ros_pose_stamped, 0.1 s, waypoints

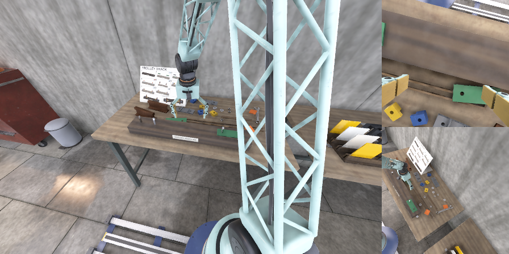R 690 -38 94, 7 -7 -99, 41 91 -4, 172. Base. Head -20 42. Camera 60 182 597, 70 -25 -67, -34 -94 0
pose: {position: {x: 0.6902, y: -0.0383, z: 0.0941}, orientation: {x: 0.209, y: 0.977, z: -0.028, w: 0.042}}
gripper: {position: 0.1718}
base: {forward: 0.0000, left: 0.0000, turn_left: 0.000}
head: {pan: -0.344, tilt: 0.727}

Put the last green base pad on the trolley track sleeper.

pose: {position: {x: 0.7501, y: 0.0204, z: 0.0702}, orientation: {x: 0.201, y: 0.978, z: -0.024, w: 0.055}}
base: {forward: -0.0001, left: -0.0002, turn_left: 0.000}
head: {pan: -0.333, tilt: 0.726}
